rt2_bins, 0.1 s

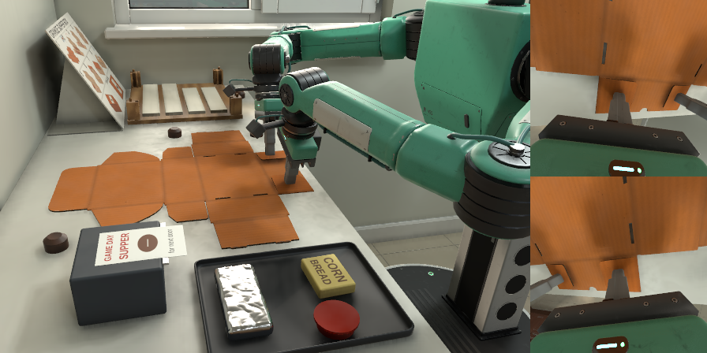R 544 -77 19, 1 27 -96, -1 -96 -27, 0. L 540 76 20, 0 -28 -96, 1 -96 28, 0. Base. Camera 795 872 421, -22 -87 -43, -97 23 2

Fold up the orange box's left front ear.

0 128 129 131 128 128 128 255 128 127 131 128 128 128 255 128 128 128
